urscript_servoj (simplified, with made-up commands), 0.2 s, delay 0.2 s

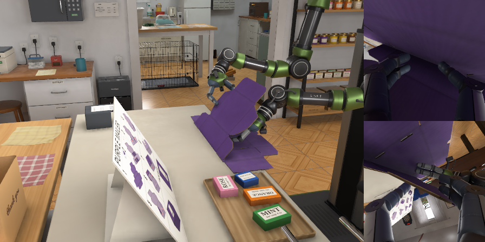R joints 9 4 100 38 -71 -150, 546 -120 123, 0 82 -57, -92 22 31, 52, tips 0 -35 145, 12 34 146, -12 34 146. L joints -28 -4 93 -43 -59 -35, 572 26 29, 73 -40 -55, 25 91 -33, 52, tips 0 35 146, 12 -34 146, -12 -34 146. Torso joints 612. Base. Camera 1018 1158 545, -20 -91 -36, -98 22 -1
right: servoj([0.1648, 0.0740, 1.7537, 0.6574, -1.2363, -2.6182])
right: rq_move(150)
right: set_thumb([0.000, -0.035, 0.145])
right: set_index([0.012, 0.034, 0.146])
right: set_middle([-0.012, 0.034, 0.146])
left: servoj([-0.4962, -0.0656, 1.6231, -0.7479, -1.0354, -0.6188])
left: rq_move(150)
left: set_thumb([0.000, 0.035, 0.146])
left: set_index([0.012, -0.034, 0.146])
left: set_middle([-0.012, -0.034, 0.146])
set_torso([0.612])
set_base([0.000, 0.000, 0.0000])

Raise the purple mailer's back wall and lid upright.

right: servoj([0.1319, 0.1523, 1.7126, 0.5923, -1.2476, -2.4805])
right: rq_move(111)
right: set_thumb([0.000, -0.046, 0.145])
right: set_index([0.012, 0.042, 0.146])
right: set_middle([-0.012, 0.042, 0.146])
left: servoj([-0.4857, -0.0606, 1.5999, -0.7238, -1.0198, -0.6265])
left: rq_move(124)
left: set_thumb([0.000, 0.047, 0.146])
left: set_index([0.012, -0.034, 0.147])
left: set_middle([-0.012, -0.034, 0.147])
set_base([0.000, 0.000, -0.0001])
